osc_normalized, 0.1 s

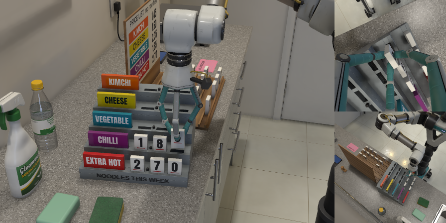R 445 -7 119, 1 0 -100, 79 61 1, 16, tips 0 -15 198, 12 7 199, -13 8 199. Base. Camera 227 921 728, 22 -84 -49, -97 -26 0

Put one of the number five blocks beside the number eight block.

[0.005, 0.004, -0.018, 0.000, 0.000, 0.000, 0.98, 0.000, 0.000, 0.000, 0.000, 0.000, 0.000, 0.000, 0.000, 0.000, 0.000, 0.000, 0.000]
